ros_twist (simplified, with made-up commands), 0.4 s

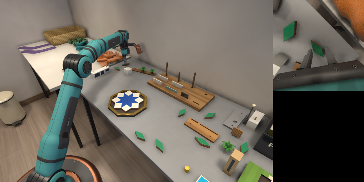R 707 720 34, 0 0 -100, 26 97 0, 38. Base. Camera 387 -508 637, 25 77 -59, 94 -35 -5

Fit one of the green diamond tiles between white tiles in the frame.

twist: {linear: {x: 0.001, y: -0.008, z: -0.023}, angular: {x: 0.00, y: 0.00, z: 0.00}}
gripper: {position: 0.038}
cmd_vel: {linear: {x: 0.000, y: 0.000}, angular: {z: 0.000}}
